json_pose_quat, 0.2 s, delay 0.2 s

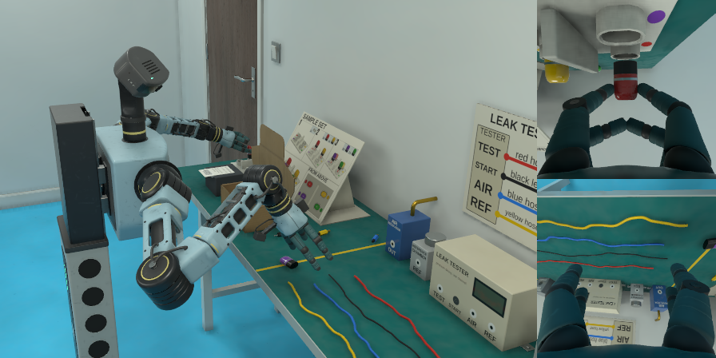R 363 -421 169, 51 -9 -86, 3 100 -9, 112, tips 19 -66 131, 19 66 131, -19 66 131, -19 -66 131. L 631 628 86, 93 -6 -38, 7 100 2, 27, tips 21 21 131, 19 -23 134, -19 -7 108, -19 7 108. Base. Camera -232 -1526 831, 38 85 -36, 92 -40 1
{"right": {"position": [0.363, -0.421, 0.169], "rotation": [0.265, 0.000, 0.963, -0.047], "gripper": 0.112, "thumb": [0.019, -0.066, 0.131], "index": [0.019, 0.066, 0.131], "middle": [-0.019, 0.066, 0.131], "ring": [-0.019, -0.066, 0.131]}, "left": {"position": [0.631, 0.628, 0.086], "rotation": [0.559, 0.035, 0.828, -0.009], "gripper": 0.027, "thumb": [0.021, 0.021, 0.131], "index": [0.019, -0.023, 0.134], "middle": [-0.019, -0.007, 0.108], "ring": [-0.019, 0.007, 0.108]}, "base": [0.000, 0.000, 0.000]}

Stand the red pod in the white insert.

{"right": {"rotation": [0.265, 0.000, 0.963, -0.046]}, "left": {"position": [0.638, 0.627, 0.080], "rotation": [0.524, 0.040, 0.850, -0.004], "gripper": 0.012, "thumb": [0.021, 0.017, 0.130], "index": [0.019, -0.015, 0.132], "middle": [-0.019, -0.005, 0.107], "ring": [-0.019, 0.005, 0.107]}}
